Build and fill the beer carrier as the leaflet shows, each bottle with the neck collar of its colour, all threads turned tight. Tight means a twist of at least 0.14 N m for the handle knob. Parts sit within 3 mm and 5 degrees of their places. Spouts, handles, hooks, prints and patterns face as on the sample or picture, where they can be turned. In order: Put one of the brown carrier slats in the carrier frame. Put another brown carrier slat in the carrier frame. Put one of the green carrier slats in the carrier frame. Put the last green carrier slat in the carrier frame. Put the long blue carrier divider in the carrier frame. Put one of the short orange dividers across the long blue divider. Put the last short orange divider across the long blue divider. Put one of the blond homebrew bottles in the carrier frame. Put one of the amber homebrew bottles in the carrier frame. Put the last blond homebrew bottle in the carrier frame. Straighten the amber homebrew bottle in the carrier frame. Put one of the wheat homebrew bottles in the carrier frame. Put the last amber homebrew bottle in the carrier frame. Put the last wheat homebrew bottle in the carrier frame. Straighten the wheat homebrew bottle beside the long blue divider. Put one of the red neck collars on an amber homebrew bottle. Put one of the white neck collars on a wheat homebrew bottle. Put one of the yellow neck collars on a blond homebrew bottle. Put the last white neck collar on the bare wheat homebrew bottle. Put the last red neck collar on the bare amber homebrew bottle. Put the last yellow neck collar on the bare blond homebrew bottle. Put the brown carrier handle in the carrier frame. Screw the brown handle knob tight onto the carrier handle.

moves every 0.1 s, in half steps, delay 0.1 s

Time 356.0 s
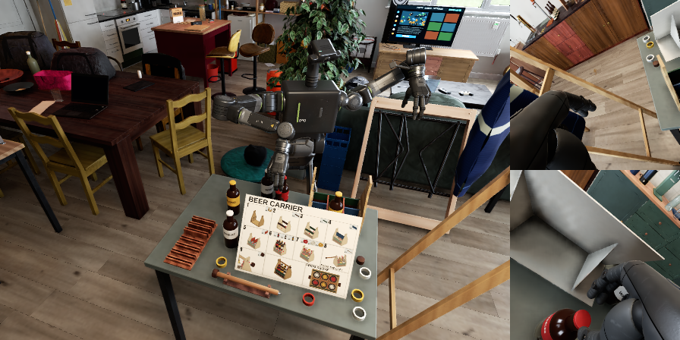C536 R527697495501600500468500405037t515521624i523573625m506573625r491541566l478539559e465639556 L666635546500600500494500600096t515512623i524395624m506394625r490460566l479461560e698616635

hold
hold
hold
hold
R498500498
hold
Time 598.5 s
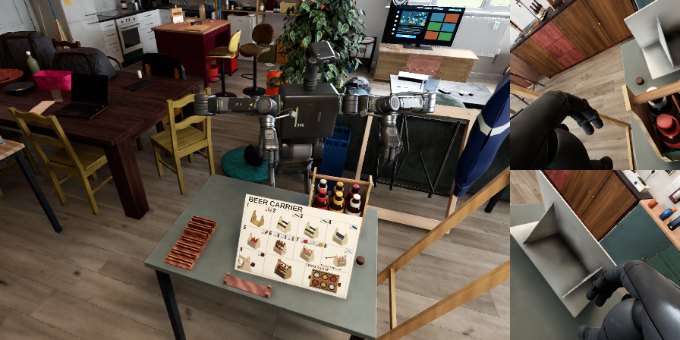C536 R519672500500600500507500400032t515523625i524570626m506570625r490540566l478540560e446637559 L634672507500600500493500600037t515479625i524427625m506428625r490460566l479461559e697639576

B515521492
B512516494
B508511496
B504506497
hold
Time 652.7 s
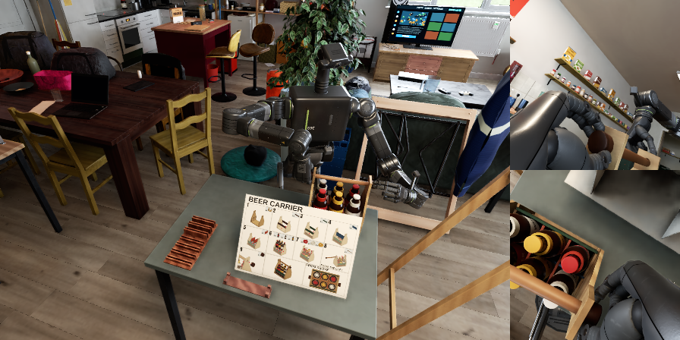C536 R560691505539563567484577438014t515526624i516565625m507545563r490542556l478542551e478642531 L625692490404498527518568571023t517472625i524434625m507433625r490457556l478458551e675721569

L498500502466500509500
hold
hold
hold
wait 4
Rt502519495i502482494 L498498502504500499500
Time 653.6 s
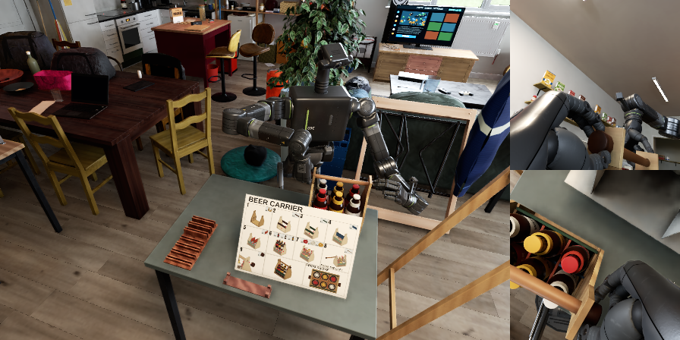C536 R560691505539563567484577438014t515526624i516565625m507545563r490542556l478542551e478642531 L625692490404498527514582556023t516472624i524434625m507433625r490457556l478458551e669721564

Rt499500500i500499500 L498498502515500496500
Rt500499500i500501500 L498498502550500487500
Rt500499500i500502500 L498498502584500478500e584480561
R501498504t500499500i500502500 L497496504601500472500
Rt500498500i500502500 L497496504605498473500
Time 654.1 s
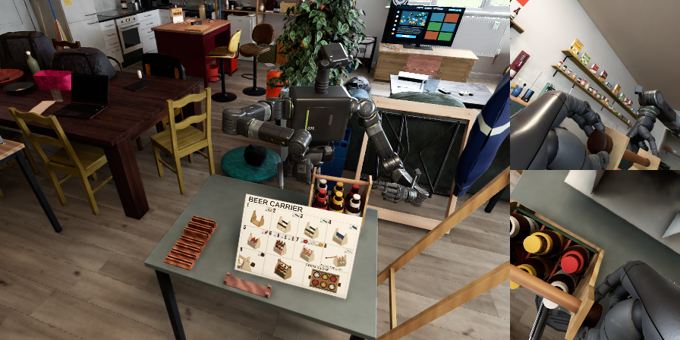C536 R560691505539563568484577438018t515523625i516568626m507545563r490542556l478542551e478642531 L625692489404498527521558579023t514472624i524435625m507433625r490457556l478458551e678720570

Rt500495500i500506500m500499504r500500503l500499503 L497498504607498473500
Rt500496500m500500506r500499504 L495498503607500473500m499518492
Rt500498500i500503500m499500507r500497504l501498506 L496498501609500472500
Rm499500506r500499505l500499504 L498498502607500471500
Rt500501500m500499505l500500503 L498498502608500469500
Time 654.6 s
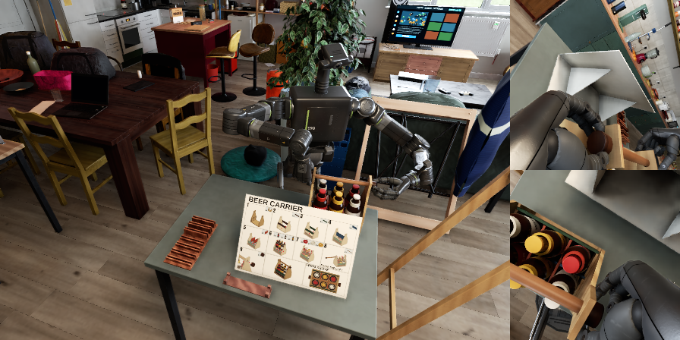C536 R561691505539563568484577438025t515519625i515574626m506544569r490540560l478540555e478642530 L625691489403497524523454586023t513472624i524435625m507433625r490457556l478458551e703695573

Rr500500504l500500502 L498498502607500471500t506466486e497430435
Rm500500502r500500502 L496498501605498471500
R498498502r500500502 L496498499607500471500
Rr500500502l501500501 L496498499607500471500
Rm500500501 L496498501605500473500
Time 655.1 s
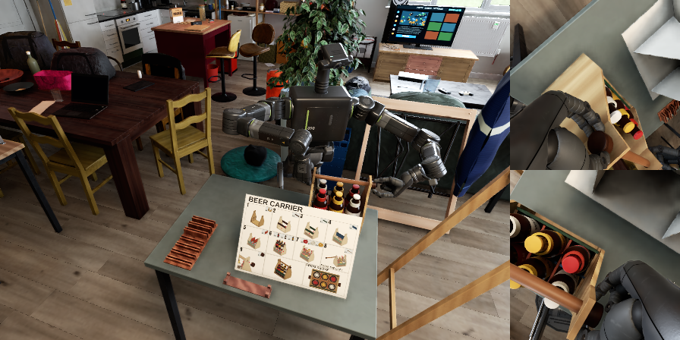C536 R561691505539563568484577438023t515520625i516573626m506543574r490541565l478540558e478642530 L625691489403500522502400509023t515472624i524435625m506433625r490457556l478458551e701678556

Rl500500501 L496498501607500473500
Rl500499501 L496498501599502474500
L496498501563502483500
hold
hold
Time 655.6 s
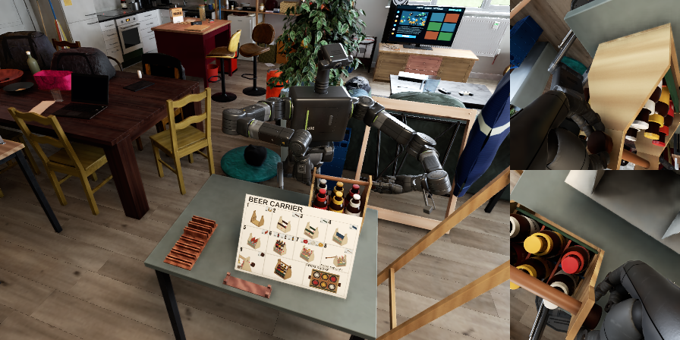C536 R560691504539563568484577438023t515520625i516573626m506543574r490540566l479539559e478642531 L624692488403503524483423439023t514472624i524435625m506433625r490457556l478458551e686673538

hold
Rt500503500i500496500 L498498502496500501500
Rt500505500i500494500 L498498502492500503500
Rt500505500i500494500 L498498502490500503500
Rt500502500i500494500 L498496502485500504500
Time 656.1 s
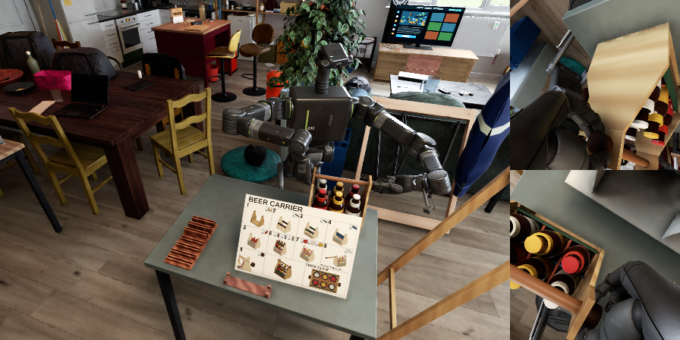C536 R560691505539563567484577438019t515523625i516569626m506543574r490540566l479539560e478642531 L624692489403502523484421441023t515472624i524435625m506433625r490457556l478458551e686673538

Rt500499500i500494500 L498496502471500508500e522496517
Rt500507498i500493498 L497496504454500511500
Rt501521494i502482493m500500497r500500497l500501498 L497496504446500512500
Rt503534488i505471487l501500497 L497496504444500512500
Rt504536486i506468485m500500497r500500497l501501497 L497496504443500514500
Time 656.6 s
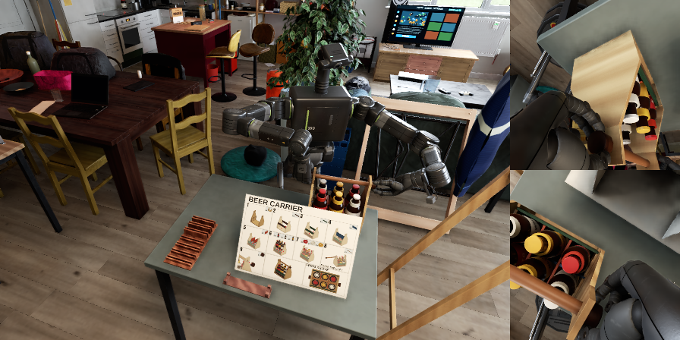C536 R561691505539563567484577438015t515524624i515565625m506543573r490540565l478539559e478642531 L624691489403501523492405471023t516472624i524434625m506433625r490457556l478458551e693674545

Rm500500497r500500497l501501497 L497498504443500514500
Rm500500497r500500497 L497498504445500514500
Rm500500497r500500497l500500498 L497496504446500512500
Rm500500497r500500497l500500498 L497498504443500514500
L497498504443500514500
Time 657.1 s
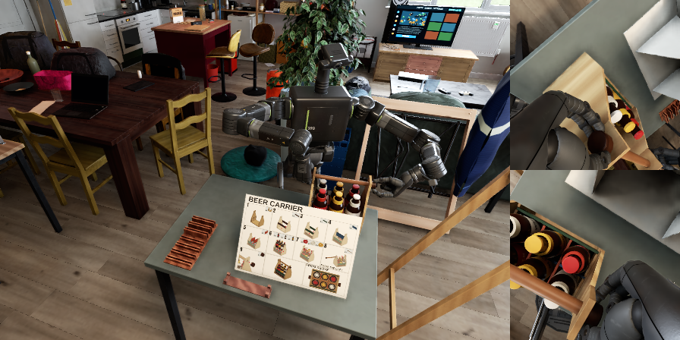C536 R561691505539563567484577438014t515525624i515565625m507544569r490540561l479540555e478642531 L624691489403500523505402522023t516472624i524434625m506433625r490457556l478458551e701678556

Rm500500497r500501497l500501498 L497498504445500514500
L497496504446500512500e517514539
Rm500500497l500501498 L497498504443500514500
Rm500501498r500501498 L498498502445498514500t499465486m500515494
L500498502458498510500
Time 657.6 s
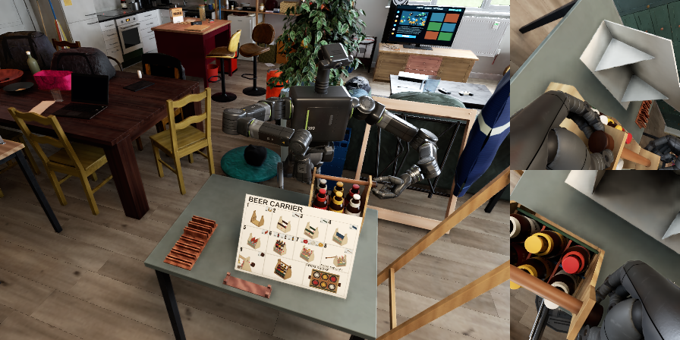C536 R561691505539563567484577438014t515525624i515565625m507544565r490541557l478541552e478642531 L624691489403499523516423562023t520472625i524434625m506435624r490457556l478458551e706683567

L498496502517500494500t496465486m500514494
Ri506469487m500501499r499502499
hold
hold
L497498504498500500500
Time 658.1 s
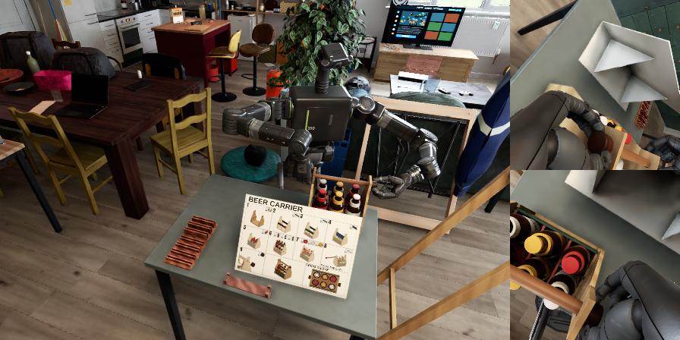C536 R561691505539563567484577438015t515525624i515565625m507545563r490543556l478541551e478642530 L624691489403499523516424563023t517472625i524434625m506434625r490457556l478458551e706683567

L497498504492500501500
L499498504479500505500
R498496502 L499498504471500508500
L499498504467500507500
L500498502467500507500t497466486
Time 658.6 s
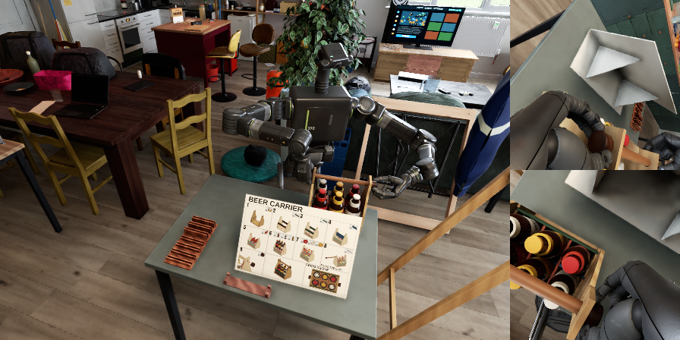C536 R561691505539563567484576438015t515525624i515565625m507545563r490543556l478541551e478642531 L625691489403498524519435573023t518472625i524434625m506434625r490457556l478458551e706685569

R498498502 L500498502466500509500
L500498502471500508500
hold
Lt495466485
hold
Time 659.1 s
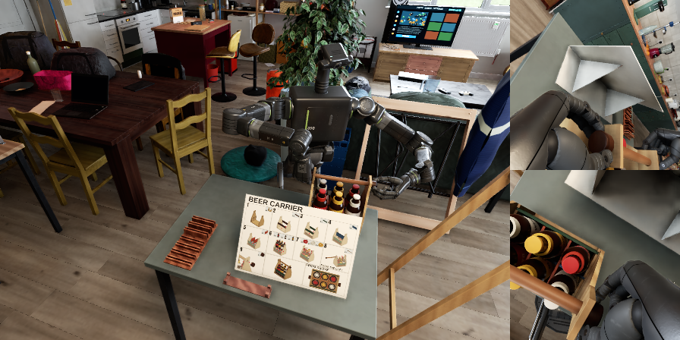C536 R561691505538563567483576437015t515525624i515564625m507545563r490543556l478541551e478642531 L625691490403498524522453585023t519472625i524434625m506434625r490457556l478458551e705690573

hold
hold
Lt494466486i498518494
L502496502
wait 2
Rt503529490i505475490 Lt497473490i497515495m500513495
Rt501512497i502490497 Lt497489497i499506498m500505498
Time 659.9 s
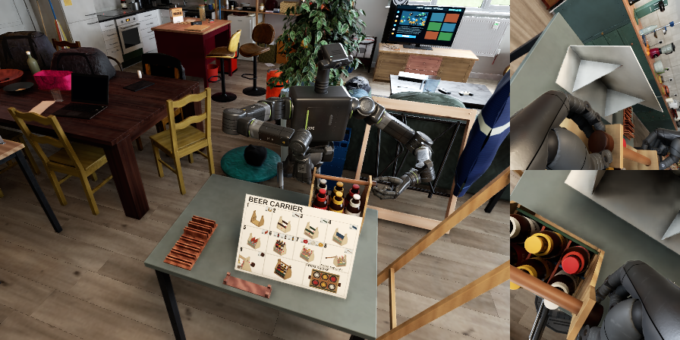C536 R561691505538563567483576437015t515525624i515564625m507545563r490543556l478541551e478642530 L625691490403498524522452585023t518472625i525434625m506434625r490457556l478458551e705690573

Rt500499500i499500500 Lt500501500i500499500m500499500
Rt498499500i495501500 Lt500501500i500499500
R500496500500500498500t499498500i498501500 Lt500502500i500498500m500498500
Rt500498500i499502500 Lt499502500i500498500m500498500
Rt500495499i500505499m500500501r500499501l500500501 Lt499505500i500495500m500495500r500500501l500500501
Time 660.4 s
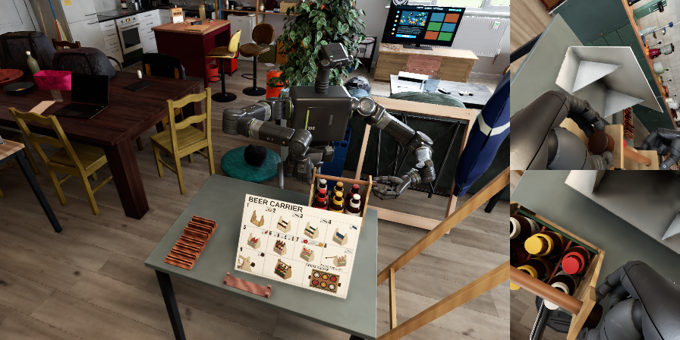C536 R561691504539563567484576438019t515522625i516567625m507545563r490543556l478541551e478642530 L625691489403498524522453586028t519475625i525432625m506431625r490457556l478458551e705690573

Rt500491499i499512499m500499505r500498504l500500503 Lt498510500i499490500m500488500r500502503l501502503
Rt500494500i500510500m500498507r500499503l500499503 L498498502i499493500r500501503l501503504
Rt500498501i500505501m500498508r500498506l501498505 Lt498505499m500495500r500502506l501501503
Rm500500506r500500504l500499503 Lm500501500r500500504l500500502
Rt500501500i500499500m500500504r500500504l500500503 Lr500500504l500500502
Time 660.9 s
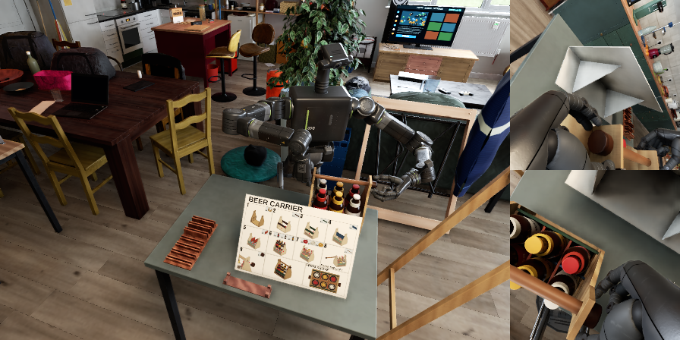C536 R561691504539563567484577438030t515515625i515578625m507543571r490541561l478540555e478642531 L625691489403498524522453586047t516484624i524423625m506420625r490459561l478460555e705690573

R498498502m500500503r500500503l500500502 L500496502t499500500r500500502
R493490495r500500502 L516496498r500500502l500500502
R486478484r500500502l501500501 L537492493r500500502l501500502
R484458473r500500502l501500501 L544466490r500500502
R482440469 L538434491l501500502
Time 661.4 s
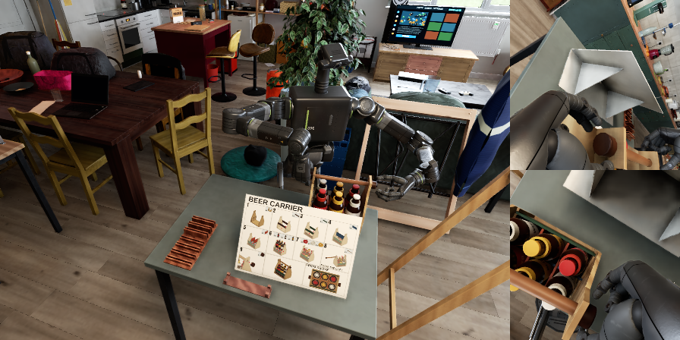C536 R559688502539563567484577438029t515516624i515577625m507543574r490541565l478540558e478641531 L630690488403498524522453586046t515484624i524423625m506422625r490459565l478460558e705690573

R485428478r500499501 L525430496r500501501e511468494
R489426490l500499501 L514446500e509474495
R494438497 L506468503l500501501
R496458497 L500486502
R498478500
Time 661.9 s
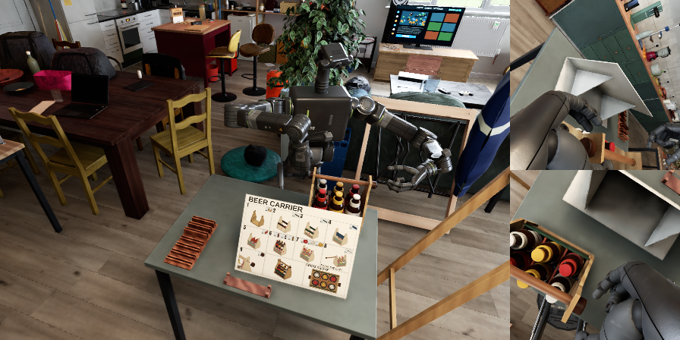C536 R556672497539563567484576438029t515516624i515577625m507543574r490540566l478539560e481635531 L635678487403498524522453586046t515484624i524423625m506422625r490460566l478461560e708684572

hold
R498498502
hold
hold
hold
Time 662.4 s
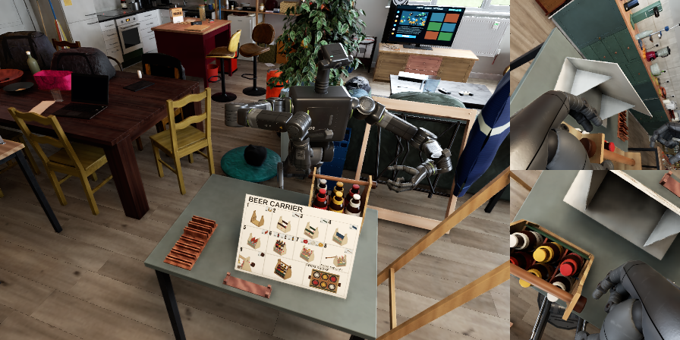C536 R556670497539563567484577438029t515516624i515577625m507543574r490540566l478539560e481634531 L635677487403498524522453586046t515484624i524423625m506422625r490460566l478461560e707684571

hold
R498498502
hold
hold
hold
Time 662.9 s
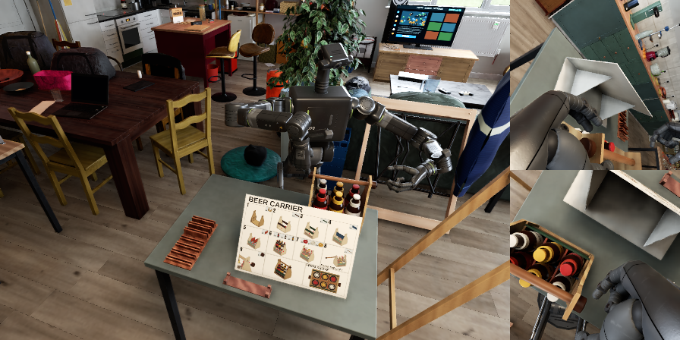C536 R556670497539563567484577438029t515516624i515577625m507543574r490540566l478539560e481634531 L635678487403498524522453586046t515484624i524423625m506422625r490460566l478461560e707684571

done
